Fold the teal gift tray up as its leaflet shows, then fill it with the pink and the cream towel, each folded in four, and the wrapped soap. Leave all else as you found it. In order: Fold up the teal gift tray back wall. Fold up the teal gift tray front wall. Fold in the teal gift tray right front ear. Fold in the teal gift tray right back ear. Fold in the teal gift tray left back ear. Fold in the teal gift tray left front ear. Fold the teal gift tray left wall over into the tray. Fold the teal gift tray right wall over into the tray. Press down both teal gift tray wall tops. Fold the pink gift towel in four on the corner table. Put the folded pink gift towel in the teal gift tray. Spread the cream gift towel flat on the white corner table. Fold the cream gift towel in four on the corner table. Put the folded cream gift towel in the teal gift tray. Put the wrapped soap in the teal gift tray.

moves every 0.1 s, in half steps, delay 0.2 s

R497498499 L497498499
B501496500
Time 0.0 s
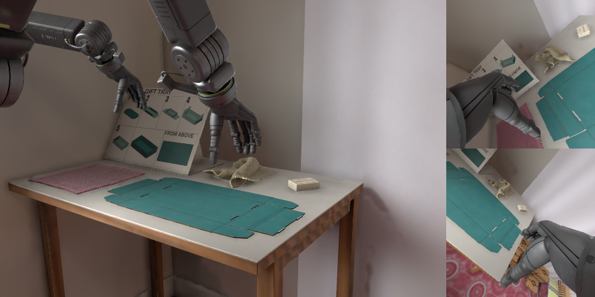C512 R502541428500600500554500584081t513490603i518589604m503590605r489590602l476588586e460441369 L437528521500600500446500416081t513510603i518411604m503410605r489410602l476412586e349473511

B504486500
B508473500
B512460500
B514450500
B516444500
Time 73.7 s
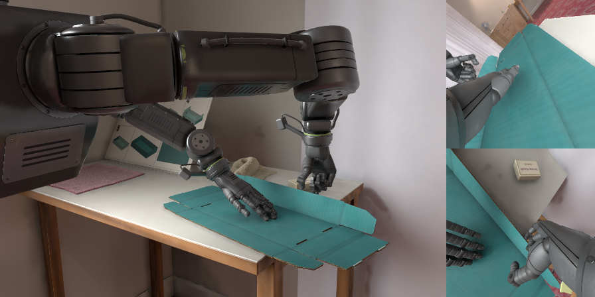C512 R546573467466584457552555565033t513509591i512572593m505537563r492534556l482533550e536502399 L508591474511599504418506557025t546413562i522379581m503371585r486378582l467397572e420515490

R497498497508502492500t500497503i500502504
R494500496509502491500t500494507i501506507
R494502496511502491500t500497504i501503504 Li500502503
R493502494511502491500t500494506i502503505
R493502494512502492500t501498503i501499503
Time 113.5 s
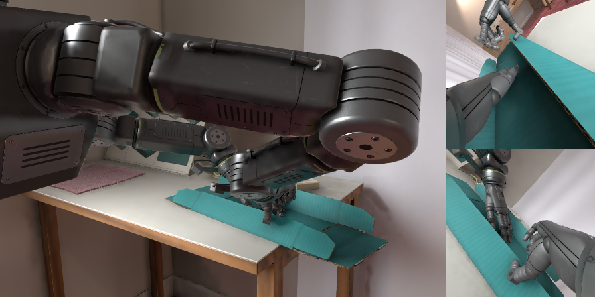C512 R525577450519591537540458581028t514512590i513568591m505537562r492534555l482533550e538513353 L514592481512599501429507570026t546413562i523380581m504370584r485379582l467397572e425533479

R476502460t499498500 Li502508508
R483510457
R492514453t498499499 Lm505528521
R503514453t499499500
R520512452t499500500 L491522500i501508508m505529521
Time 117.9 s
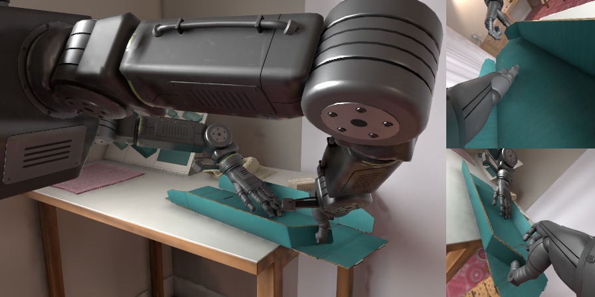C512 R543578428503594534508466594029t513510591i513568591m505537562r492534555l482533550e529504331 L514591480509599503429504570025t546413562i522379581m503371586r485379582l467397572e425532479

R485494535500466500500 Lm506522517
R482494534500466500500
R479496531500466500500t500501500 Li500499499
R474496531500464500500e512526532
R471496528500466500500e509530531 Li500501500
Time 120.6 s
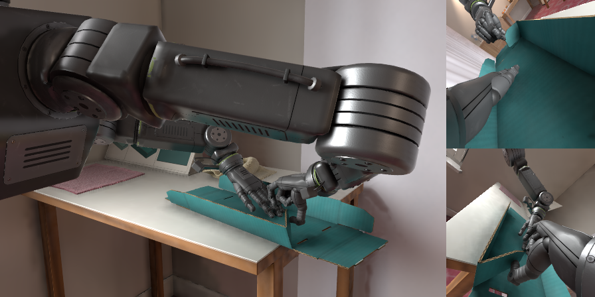C512 R530576443480594528446466577029t513511590i513568591m505537562r492534555l482533550e536516348 L514591481509599503429504570025t546413562i522379581m504371585r485379582l467397572e425533479

R537498464494508496500 Li500501501
R535496456491510495500t501499500i500501500
R530488454488510492500
R528478455485510491500t500498501i500503501 Lm505523518
R531474467483508490500t500497502i500503502
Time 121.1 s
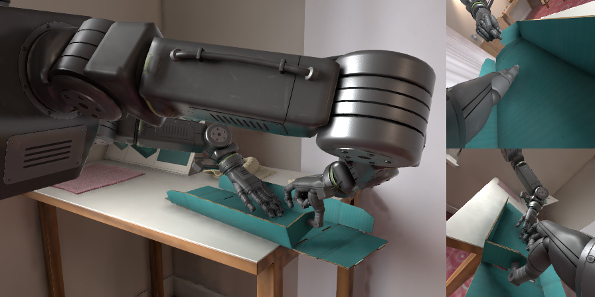C512 R536575437483595527450468580029t512511590i513568591m505537562r492534555l482533550e535513344 L514591481509599503429504570025t546413562i522379581m504371585r485379582l467397572e425533479

R537476479483506490500t500498501
R542482492483504490500t500496504i500503504
R547486503483502490500t500497503i500502503
R548488509482502488500t500496505i500505505
R550488513482502488500i500502503
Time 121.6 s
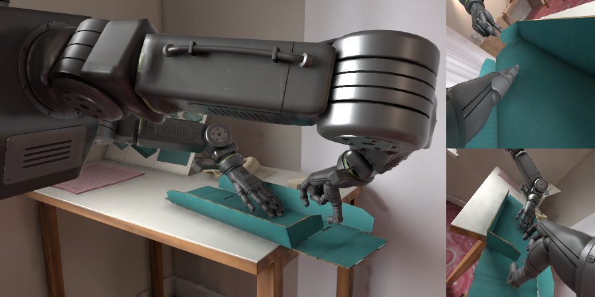C512 R545571430491598516453482586036t513506594i513573595m505537562r492534555l482533550e534509341 L514591481509599503429504570025t546413562i522379581m504371585r485379582l467397572e425533479

R553488516482504488500t500495506i500505506
R556488517483504490500t500498502i500501502
R560488517483504490500t500495505i500504505
R565488517483502490500t500497503i500502502
R574488520480502489500t500494503i500505502 Li501501501
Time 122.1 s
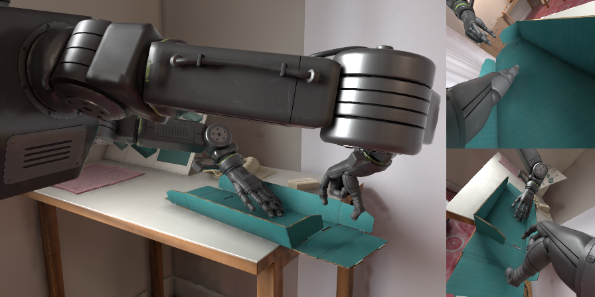C512 R555569433498600504453496588044t513501600i513578602m505537562r492534555l482533550e536511347 L514591481509599503429504570025t546413562i522379581m504371585r485379582l467397572e425533479

R582488523480504489500t500498501i500501501
R586490525480504489500t500495500i500505500
R581490525482504488500t500499501i500500501 Lm505524518
R566492521482504488500t500495499i501505499
R547496516483502490500
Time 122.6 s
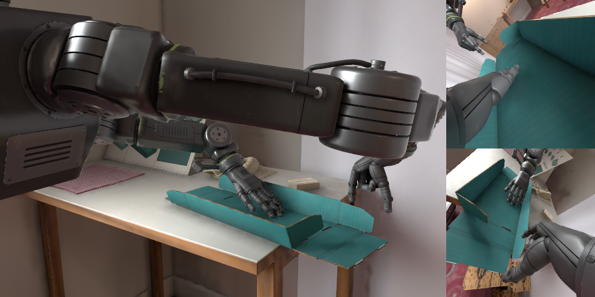C512 R571567436504599491455510589055t513494604i512586605m505537562r492534555l482533550e539514360 L514591481509599503429504570025t546413562i523380581m504371585r485379582l467397572e425533480

R526508510488502492500i500503499
R511520504 Lm505523517
R500530500t500499500
R496536495 Li499500500
R493536494499500498500
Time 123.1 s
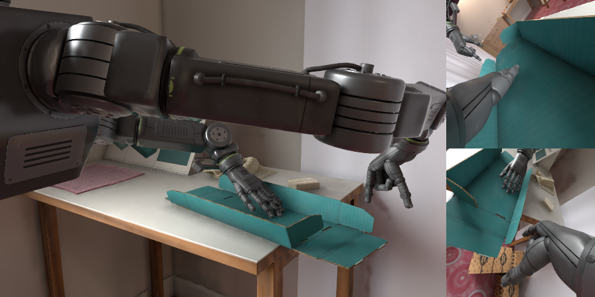C512 R580569438508598482457520588060t513490603i513589604m505537562r492534555l482533550e540515372 L514591481510599503429504570025t546413562i523380581m504371586r485379582l467397572e425533480

R493534494 Lm505523518
R494526496
R494518496
hold
hold
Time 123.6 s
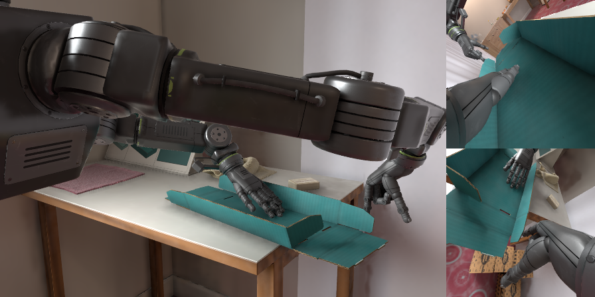C512 R579575438509598481458521588061t513489603i513589604m505537562r492534555l482533550e539517371 L514591481509599503429504570025t546413562i522379581m504371585r485379582l467397572e425533480

Li500501501
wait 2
R495498498
R491498495
R486496489
R479494483
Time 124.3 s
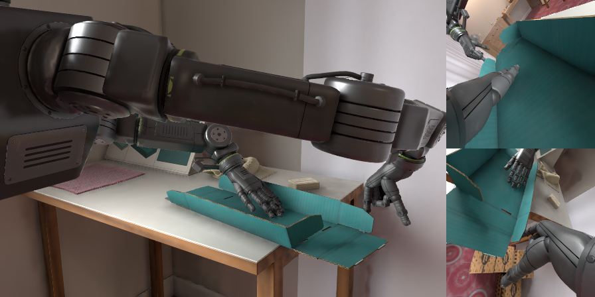C512 R578576437509598481458521588061t513489603i513589604m505537562r492534555l482533550e539518371 L514591481509599503429504570025t546413562i522380581m504371585r485379582l467397572e425533480

R472492477
R466492473 Li501501501
R459490477
R454490481
R453490488i501499500
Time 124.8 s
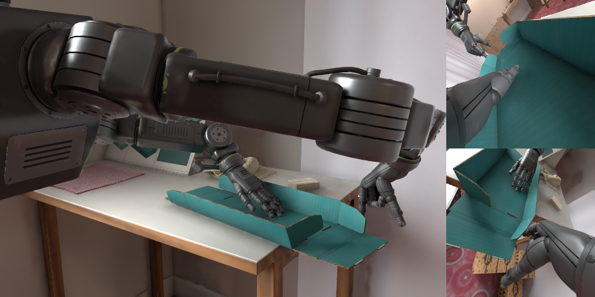C512 R574575433509598481458521588061t513489603i512589604m505537562r492534555l482533550e539516364 L514591481509599503429504570025t546413562i523380581m504371585r485379582l467397572e425533480

R451492493
R451494502 Li500501502
R449494509i501501500
R453494517 Li500501501
R456496524i501501500 Li499500500
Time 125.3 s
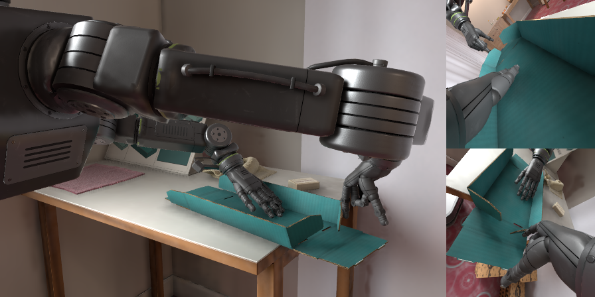C512 R565573432510598481458521588060t513489603i513588604m505537562r492534555l482533550e538514357 L514591481509599503429504570025t546413562i523380582m504371586r485379582l467397572e425533480

R460498529e503496512 Lm506523518
R464500533 Li500500501m506522518
R469500538 Li501500500
R474500540 Li500501501
R480502539i500501499 Li500501501
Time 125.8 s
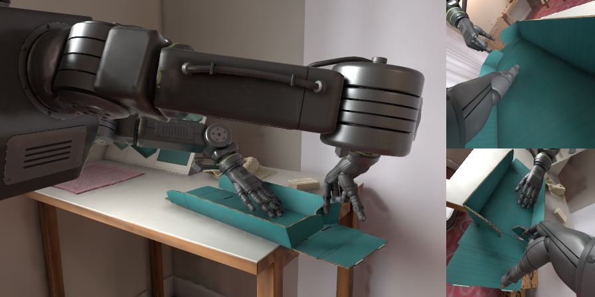C512 R557573437509598481458521588061t513489603i513588604m505537562r492534555l482533550e539514357 L514591481509599503429504570025t546413562i522379581m504371585r485379582l467397572e425533480

R488502536 Li500500499
R493502529
R496500521i500501500
Ri500499500
Ri500497501 Lm505521517
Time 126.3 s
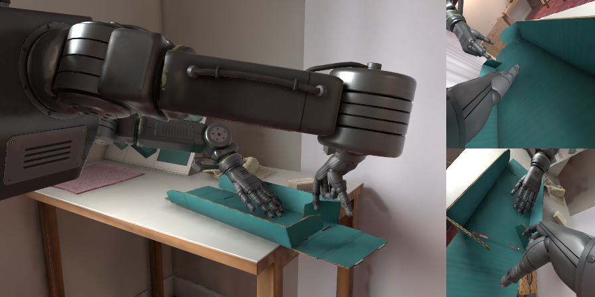C512 R554574444509598481458521588061t513489603i513588603m505537562r492534555l482533550e539515363 L514591481510599503429504570025t546413562i522380582m504371586r485379582l467397572e425533480

Ri500496501
Ri500496501 Li500499498
Ri500496501
Li501499497
Ri500498501 Li501499497
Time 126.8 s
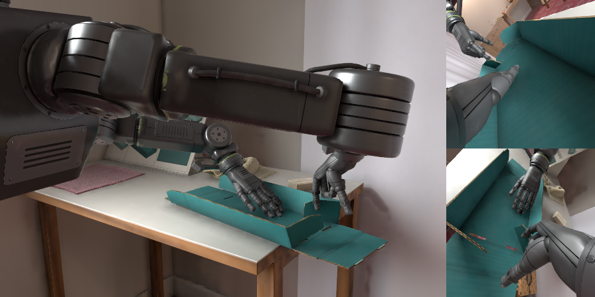C512 R554574445509598481458521588058t513489603i513583605m505537562r492534555l482533550e539515364 L514591481510599503429504570025t546413562i522380582m504371586r485379582l467397572e425533480

Ri499498501 Li501499497
Li500499497
Li501498495
Ri500501499 Li501497494m505521516
Ri500502499 Li501497493
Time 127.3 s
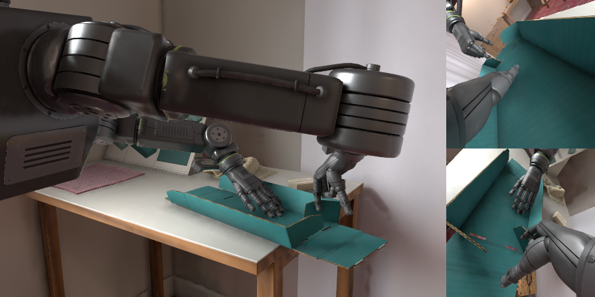C512 R554574445509598481458521588056t513489603i513579606m505537562r492534555l482533550e539515364 L514591481510599503429504570025t546413562i522380582m504371586r485379582l467397572e425533480

Ri500503499 Li500497495
Ri500503499 Li499501501m505521517
hold
Ri500502500 Li500503504
Ri500501500
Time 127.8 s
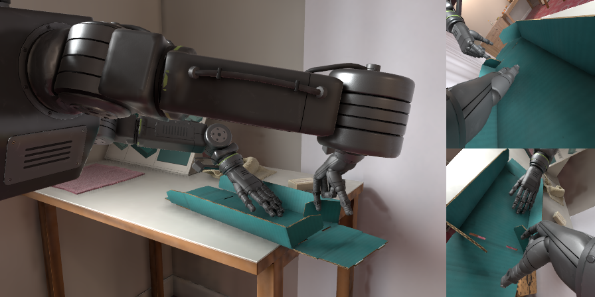C512 R554574445509598481458521588057t513489603i513580605m505537562r492534555l482533550e539515364 L514591481509599503429504570026t546413562i523377578m504371585r485379582l467397572e425533480

Ri501500500 Lm505522518
hold
hold
Ri500500501
Ri500499500
hold
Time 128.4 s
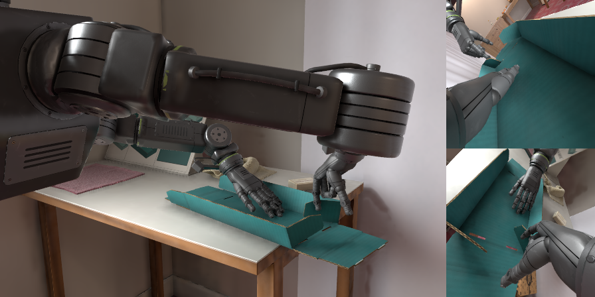C512 R554574445509598481458521588057t513489603i514580605m505537562r492534555l482533550e539515364 L514591481509600503429504570025t546413562i523379580m504371585r485379582l467397572e425533480

Ri499500500
hold
hold
Ri500501499 Lm505523518
Ri500502499
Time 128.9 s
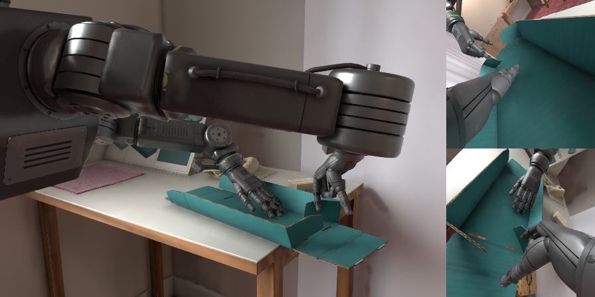C512 R554574445509598481458521588056t513489603i513580606m505537562r492534555l482533550e539515364 L514591481509599503429504570025t546413562i523379580m504371585r485379582l467397572e425533480

Ri500503499
hold
Lm505523519
Ri500501500
R498500501
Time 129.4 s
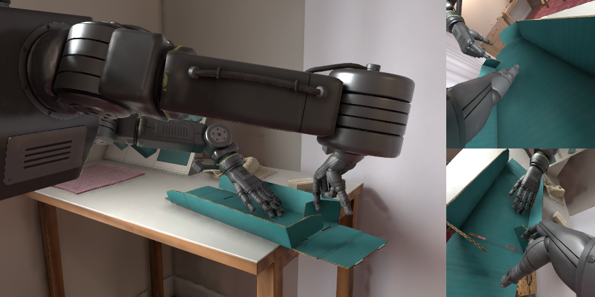C512 R554574445509598481458521588057t513489603i513581606m505537562r492534555l482533550e539515364 L514591481509599503429504570025t546413562i523379580m504371585r485379582l467397572e425533480

R498500505
R500502509 Li500500501m505522518
R499502513
R499502513
R498500505 Lm505522517
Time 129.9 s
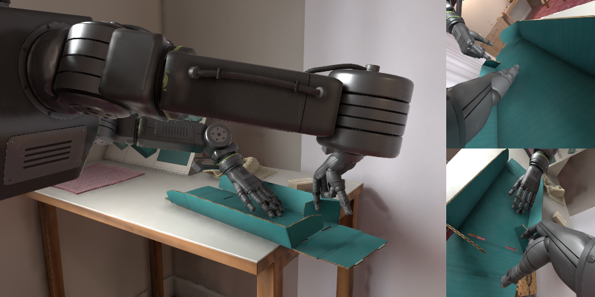C512 R554574445509598481458521588057t513489603i513581606m505537562r492534555l482533550e539516365 L514591481509599503429504570026t546413562i523379581m504371585r485379582l467397572e425533480

R498498496 Li499503502
R497494484 L493508499
R499492474 L493500499i500501500m505523518
R503492463 L492486501m505522517
R509492457 L492472501
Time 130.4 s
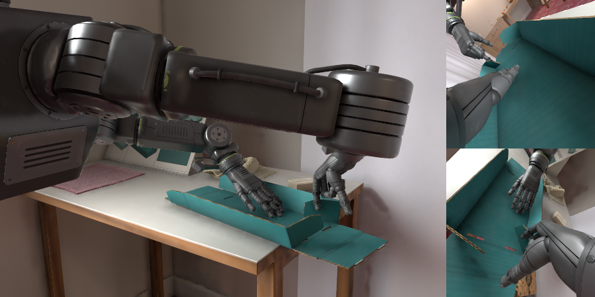C512 R554574445509598481458521588057t513489603i513581606m505537562r492534555l482533550e539516365 L514590480509599503429504570024t546413562i522381582m504372586r485379582l467397572e425533480

R516494451i500503499 L492456501i500499500e499466518
R526494449i500506499 L492444501m502519512e496460521
R534490454i500506499 L489434505503494507500m501511507
R540486462i500504499 L484430509503488507500m498493496
R536476473500498500500 L473430518502484510500m496482488
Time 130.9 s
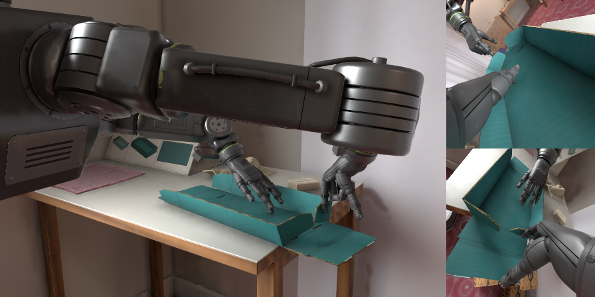C512 R557573437509598481458521588060t513489603i513586605m505537562r492534555l482533550e539514358 L513583481507600506429501571014t546413562i522379582m508394603r485379582l467397572e424529483

R524466485503496501500 L461432530502482510500m496483488
R496458500505494502500 L452438541500480511500m497490492
R464458512509490505500 L448448545500480511500m499494494
R440466518511486506500 L446460546500478511500
R430478520511484506500 L446472546500478511500m500497496e461472530
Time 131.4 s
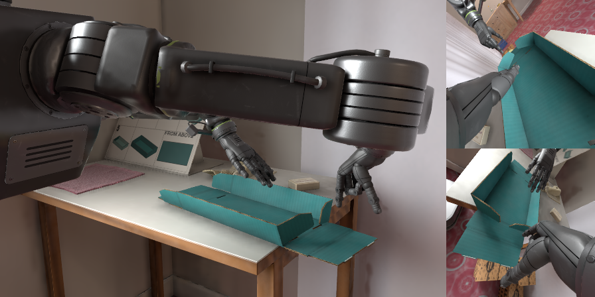C512 R563568433509598483456519588061t513489603i513589604m505537562r492534555l482533550e538512355 L508571485500600508423495563023t546413562i522380582m504376591r485379582l467397572e418521490

R425488518512484508500 L449480547503476512500
R423494514510484509500 L449486549503474512500
R423498510510484509500 L449488553502474510500
R422498506510482507500 L448490556500474511500
R420500503510482507500 L447492558500474511500
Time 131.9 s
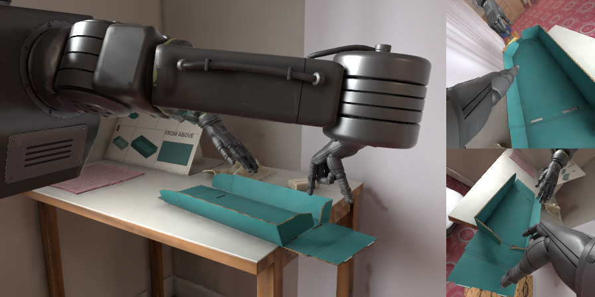C512 R549564437506600492446510583061t513489603i513589604m505537562r492534555l482533550e538511353 L497565496491599508413488548025t546413562i522380582m504371586r485379582l467397572e409515497

R423498499510482507500 L447494558502474510500
R430500496508486508500 L452496554502478510500
R441498495507488506500 L458498547501480508500
R455498496504490505500 L468498536501486506500
R468498497 L477498523502490504500
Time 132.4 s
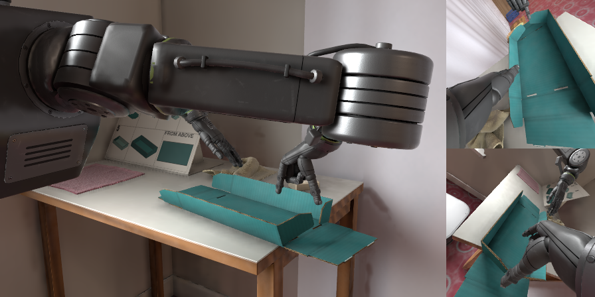C512 R534564437502600498436502577061t513489603i513589604m505537562r492534555l482533550e537510350 L487564507483598506407481533025t546413562i522380582m504371586r485379582l467397572e401513501

L486498513
hold
hold
hold
B501500500
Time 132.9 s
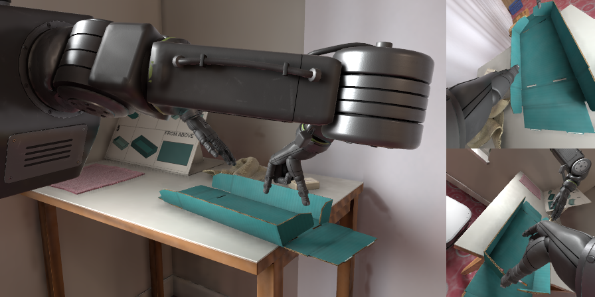C512 R529564437500600500434500575061t513489603i513589604m505537562r492534555l482533550e537510349 L484564511480598506406479527025t546413562i522380582m504371586r485379582l467397572e399513502

B508500500
B521500500
B533500500
R501504508 L503506507 B537500500
B533500500
B523500500
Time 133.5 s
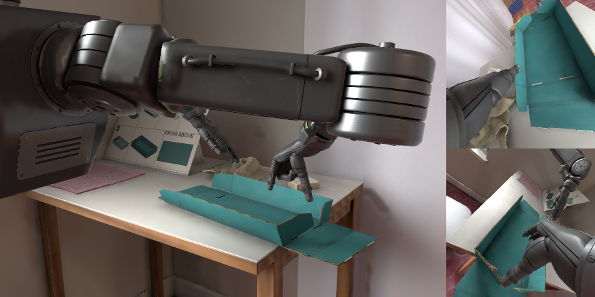C512 R531563441500600500434500575061t513489603i513589604m505537562r492534555l482533550e541510355 L486563515480598507406479527025t546413562i522380582m504371586r485379582l467397572e403513508

R491492491502500499500
hold
hold
hold
hold
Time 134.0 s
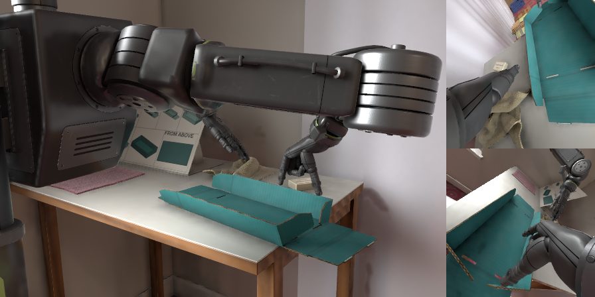C512 R538564452500600500434500575061t513489603i513589604m505537562r492534555l482533550e546510363 L493564526480598506406479527025t546413562i522380582m504371586r485379582l467397572e408512516

hold
hold
hold
Lt502500500i500501500
Lt513512507i497506506m500512510r500504504
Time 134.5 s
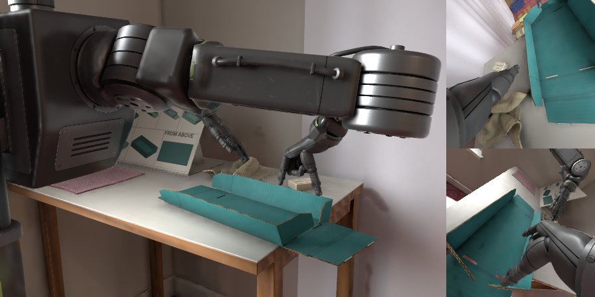C512 R538564452500600500434500575061t513489603i513589604m505537562r492534555l482533550e546510363 L493564526480598506406479527025t546413562i522380582m504371586r485379582l467397572e408513516

Lt519535522i494515514m499551520r501527517l501512509
Lt505559535i492522517m500582498r504569510l507545515
Lt471574535i493523514m502572467r506579476l514566492
Lt453564521i496517509m503538462r505553459l513552468
hold
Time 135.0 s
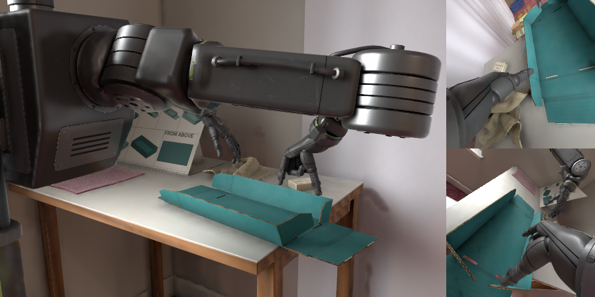C512 R538564452500600500434500575061t513489603i513589604m505537562r492534555l482533550e546510363 L493564526480598506406479527022t565444583i516394595m502426604r487413600l470415585e408513516

Lt481520498m500502494
Lt490508498m500500495r500501494l501500494
Lr500500496l500500497
R497502503 L496500500t496501499r500500497l500500498
R498508510 L492500501
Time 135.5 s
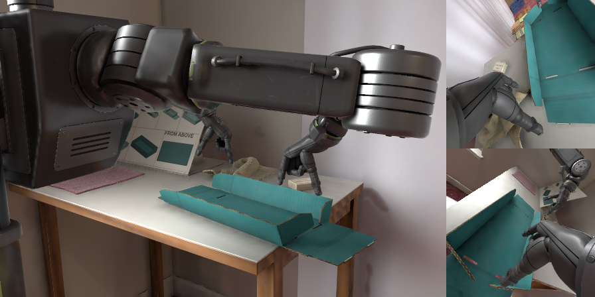C512 R538564452500600500434500575061t513489603i513589604m505537562r492534555l482533550e546510363 L493564526480598506406479527059t518509604i513411604m505464566r492466559l482467553e408513516

R496520521499498498500 L484504507
R496534535499496498500 L477506512500502500500
R494544542498494496500 L472512515
R494550542498492496500 L471514513
R495550533 L474518510500502500500
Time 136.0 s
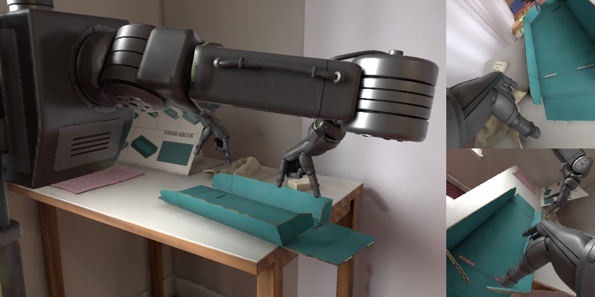C512 R538567454500600500433500574061t513489603i513589604m505537562r492534555l482533550e547512366 L491565527480598506406479528061t513510603i513411604m505463562r492466556l482467550e407513516

R496550521499496498500 L480518504
R496548511499496498500 L485522500
R497546503 L489526496
R498542501 L490530493
R497540499 L492532492
